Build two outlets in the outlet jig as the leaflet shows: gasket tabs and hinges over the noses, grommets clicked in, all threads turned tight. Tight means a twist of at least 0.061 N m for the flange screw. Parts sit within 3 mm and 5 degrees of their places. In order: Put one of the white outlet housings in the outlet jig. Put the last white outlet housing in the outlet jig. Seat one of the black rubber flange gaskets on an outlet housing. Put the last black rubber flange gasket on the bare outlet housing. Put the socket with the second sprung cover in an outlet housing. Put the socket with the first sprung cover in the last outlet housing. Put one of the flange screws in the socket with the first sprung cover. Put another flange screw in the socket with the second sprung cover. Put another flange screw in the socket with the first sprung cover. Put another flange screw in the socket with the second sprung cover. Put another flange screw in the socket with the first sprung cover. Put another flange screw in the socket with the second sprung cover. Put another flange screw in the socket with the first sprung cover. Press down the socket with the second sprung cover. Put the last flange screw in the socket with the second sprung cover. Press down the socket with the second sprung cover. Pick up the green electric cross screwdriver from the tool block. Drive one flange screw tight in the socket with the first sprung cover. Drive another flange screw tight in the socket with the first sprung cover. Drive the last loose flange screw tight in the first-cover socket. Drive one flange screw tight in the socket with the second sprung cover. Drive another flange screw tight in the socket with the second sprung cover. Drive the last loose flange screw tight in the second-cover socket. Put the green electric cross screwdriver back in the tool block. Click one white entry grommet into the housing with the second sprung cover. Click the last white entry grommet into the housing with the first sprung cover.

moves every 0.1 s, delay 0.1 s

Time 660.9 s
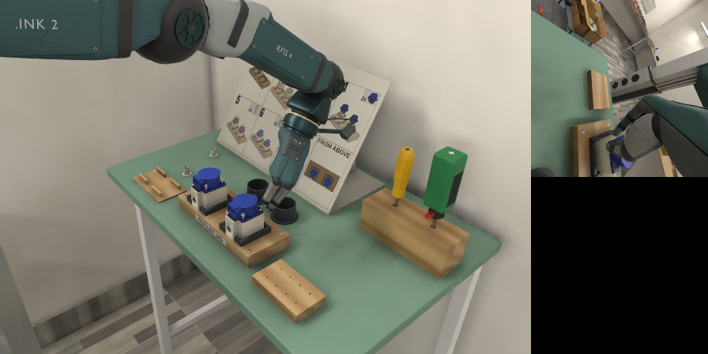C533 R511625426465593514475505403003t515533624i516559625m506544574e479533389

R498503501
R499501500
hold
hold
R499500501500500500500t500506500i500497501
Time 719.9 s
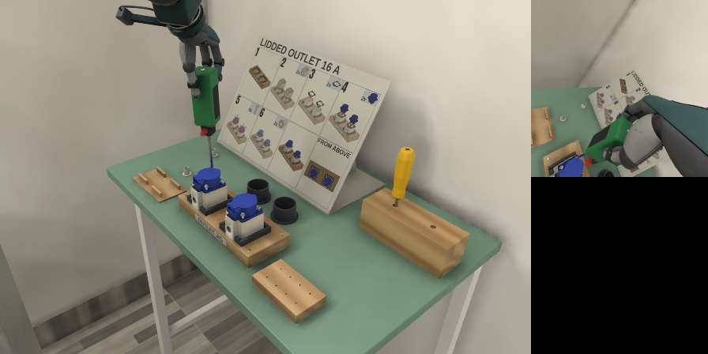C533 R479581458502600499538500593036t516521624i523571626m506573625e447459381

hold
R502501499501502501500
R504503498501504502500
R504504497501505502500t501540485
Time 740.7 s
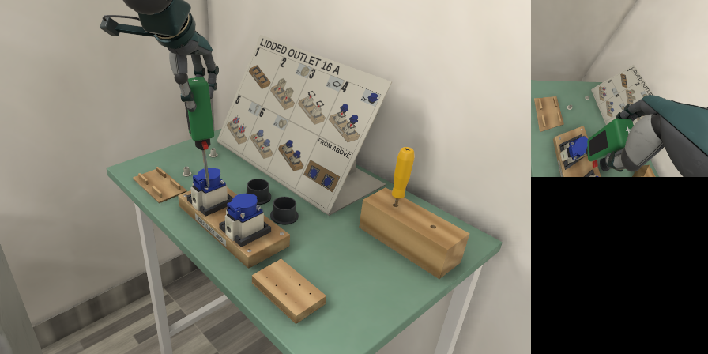C533 R477581445504600498538500593043t508518624i525574626m507579625e446454375

hold
Rt501514497i499492498m500494499
R501495499501502501500t502527494i498486497m500489498
R503492498501503501500t504539487i497479494m500482495
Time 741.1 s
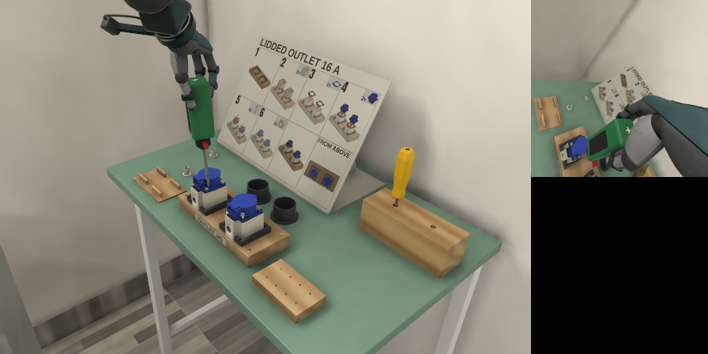C533 R477581445505600498538500593043t508518624i525573626m507578625e446454375

R503490498500502501500
R501489499t507538487i496478494m499480494
R500492500i496478494
R500495500
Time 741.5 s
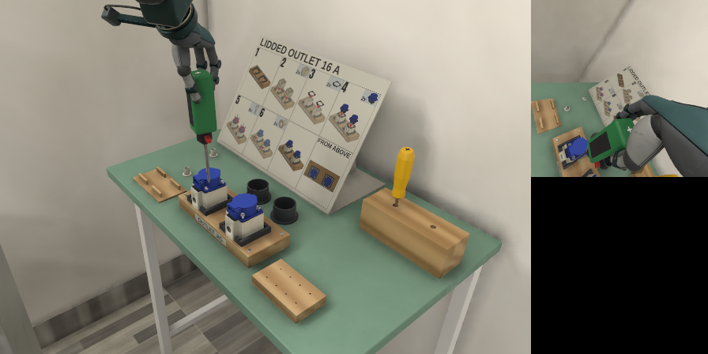C533 R478577445503600498541500591038t502522622i526572625m508578625e446452373

Rt512537488
hold
hold
R505498494503506502500
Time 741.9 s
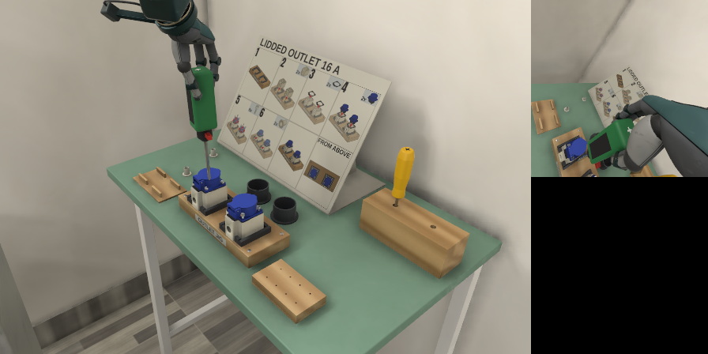C533 R478576445503600498541500591037t501522622i526571625m507577625e445452372

R512496488505511503500
R523496484504511502500
R531498484502510501500t513538487
R533499487501509500500
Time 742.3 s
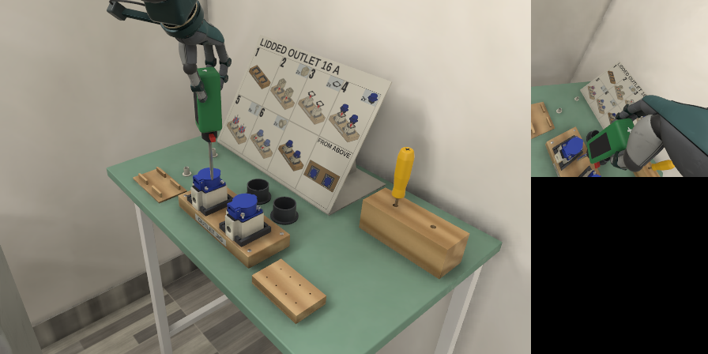C533 R483575441500600503552497586037t501522623i526571625m507577625e447451370

R530499489500507500500
R525499490500506500500i495478493
R519499492500504500500
R511501495500502499500
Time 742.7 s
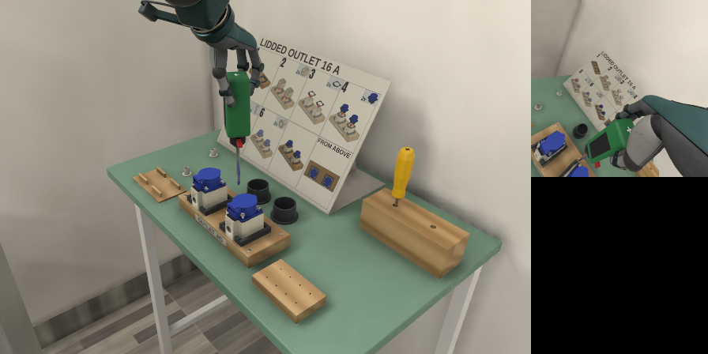C533 R496575437499600504561497579037t502522623i526571625m507577625e452452368

R504503498
R501505499
R500506499
R500505498t514538487m500482495
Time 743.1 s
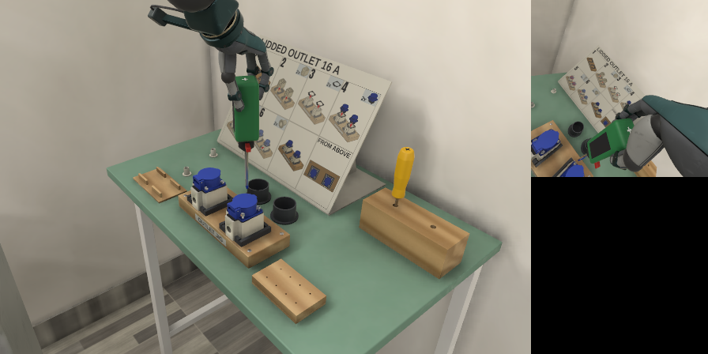C533 R499577436500600504562497578037t502522623i526571625m507577625e454453368

R500504498
hold
hold
hold
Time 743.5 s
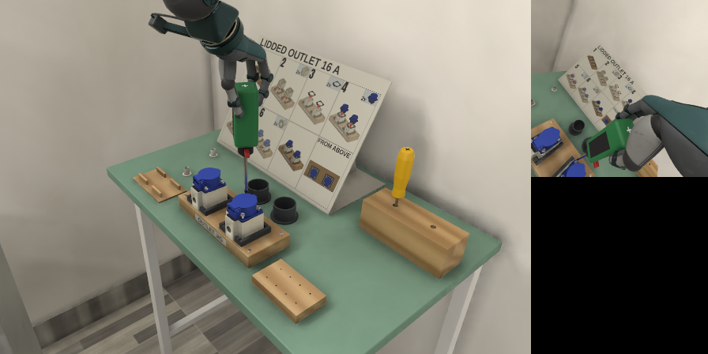C533 R499579435500600504562497578038t504521623i526571625m508577625e455454369

R499501499499499500500
R499503499499498499500
R500504499
R500505500
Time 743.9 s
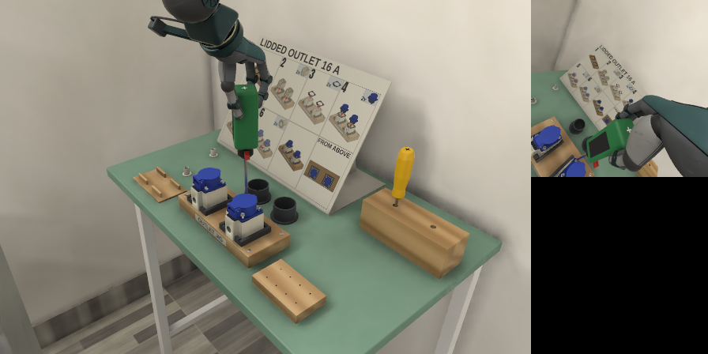C533 R499580435501600503561497579038t504521623i526571625m508577625e455454370

R500507500
R499509499
R499509499i494477493
R499509500
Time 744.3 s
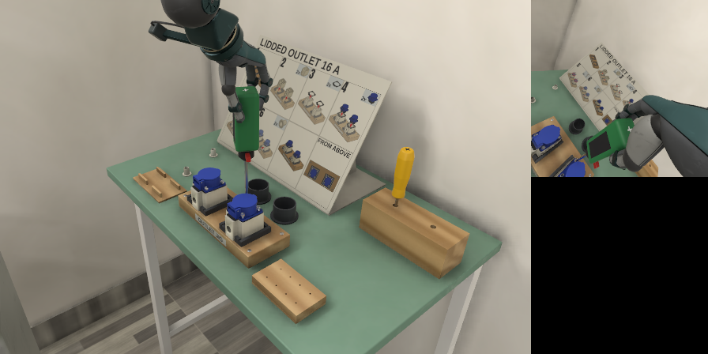C533 R499581435502600504561496579037t503522623i526571625m508577625e456455371

R499509500499500501500t515538487i496479494m498481494
hold
R498509499
hold
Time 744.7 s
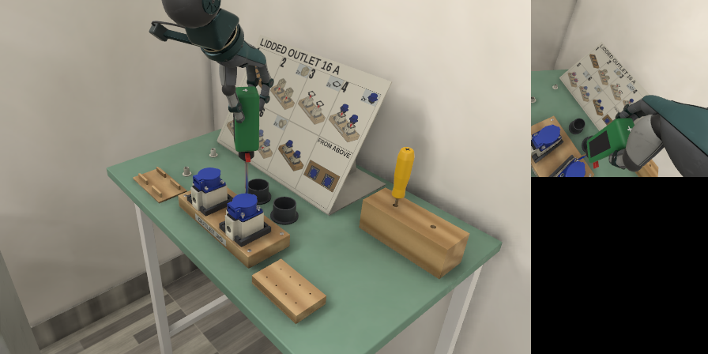C533 R499582435501600504561496579037t504522623i526572626m506576625e456455371

hold
R499509499
hold
hold
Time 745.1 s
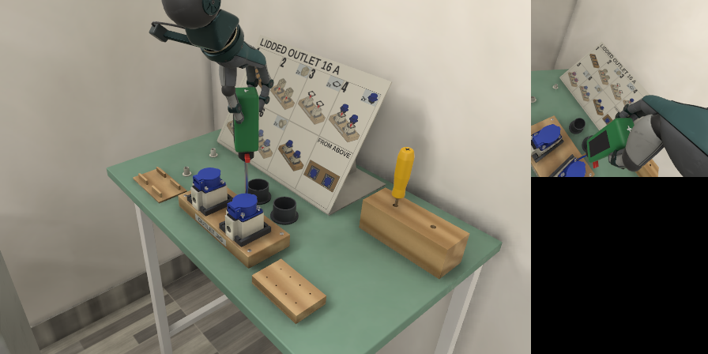C533 R499582435501600503561496579037t505522623i527572626m506576625e456456371

R499509499
R499509499500501501500
Rt511538486i495478493
R500508498500501501500
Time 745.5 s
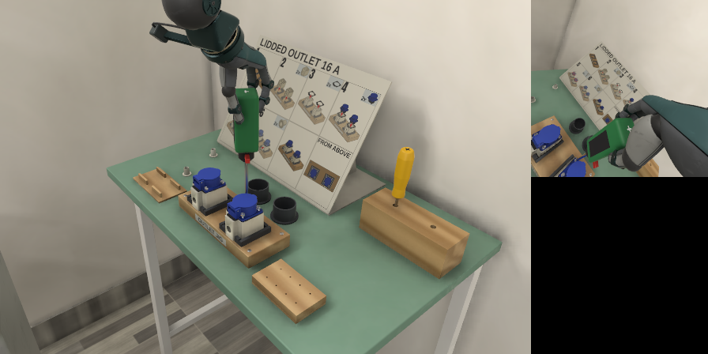C533 R499582435501600504562496579037t505522623i527572626m506576625e456456371

R500508498500502501500
R500508498
R500508498500501501500
R500508499500501501500
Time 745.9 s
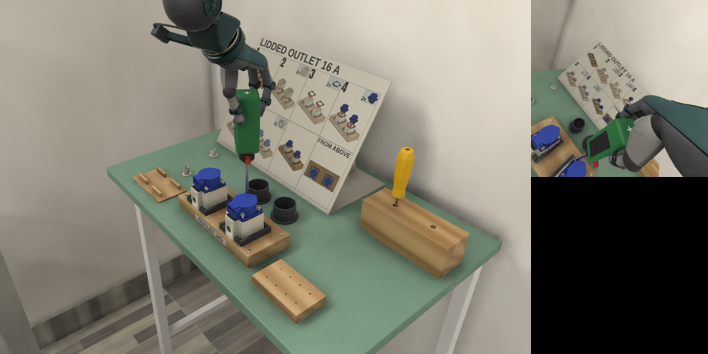C533 R500582434500600504563496578037t504522623i526572626m506576625e456456371

R500508499500501501500
R500506499500501501500
R499503498
R499500499
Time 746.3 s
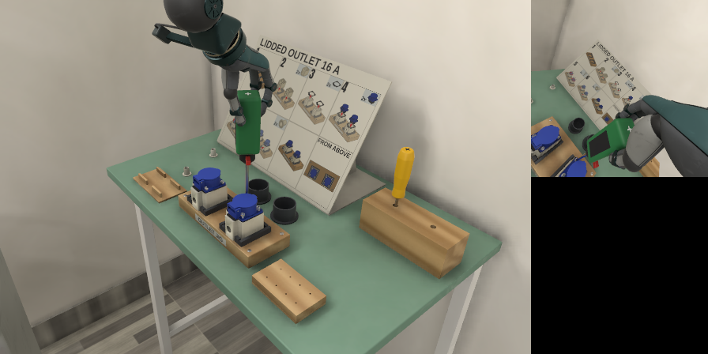C533 R500583434500600505564497577037t504522623i526572626m506576625e457456371

R500499500
hold
hold
R500503499t510538487m500482494
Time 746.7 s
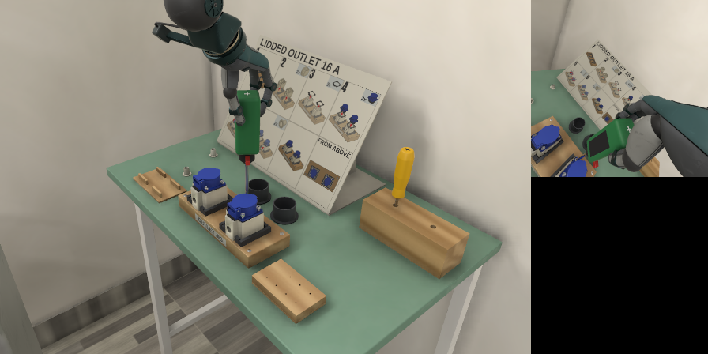C533 R500582434499600504564497577037t505522623i526572626m506576625e457456371

R500506500
hold
hold
R499502499
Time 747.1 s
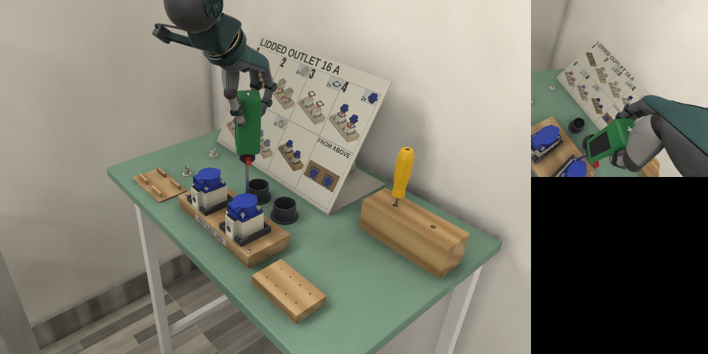C533 R500583434500600505564497577037t503522623i526572625m507576625e457456371

R499499499
R500499500
hold
R501499499
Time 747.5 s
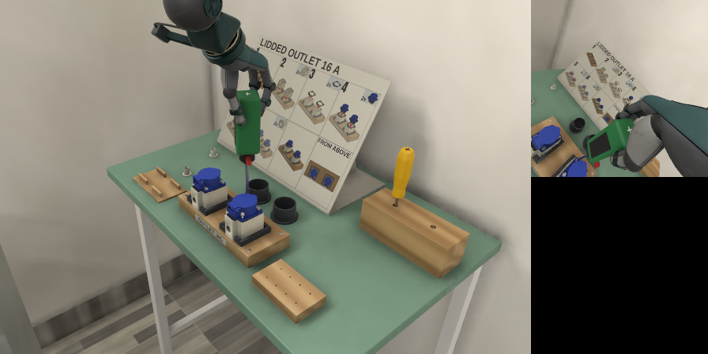C533 R500583434499600505564497577037t502522622i526571625m507576625e456456371

hold
hold
R501499499500501500500
R501501499
R501504499
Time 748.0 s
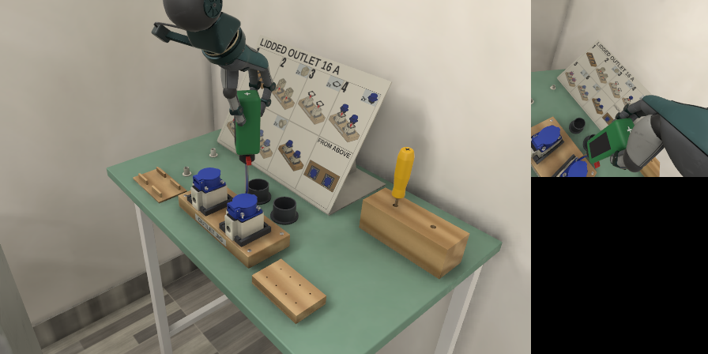C533 R500583434499600505564497577037t502522622i526571625m507576625e456456371

R501506499
hold
R500503499
R499500499
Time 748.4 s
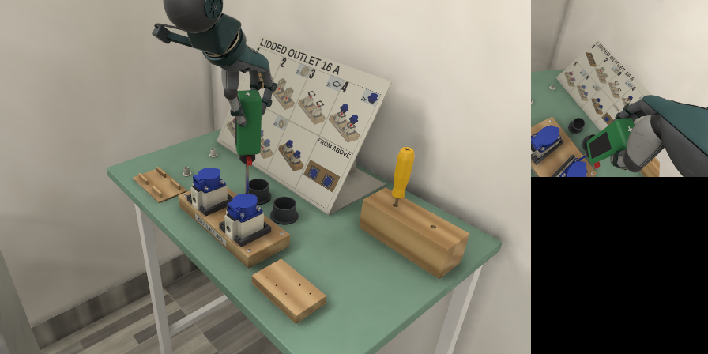C533 R500583434499600505564497576036t501522622i526571625m507576625e457456371

R500499499t515537487i495478493
hold
R501499499
hold
hold
